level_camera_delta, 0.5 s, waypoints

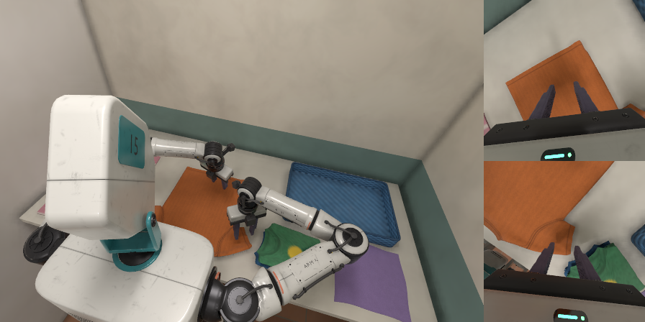R 63 825 469, 0 100 -1, 94 0 33, 51. L -43 798 694, 7 95 30, 83 11 -55, 48. Base. Camera 887, 5 69 72, 100 -7 0

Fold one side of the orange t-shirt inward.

R505516508500517500500 L602544530508463483500
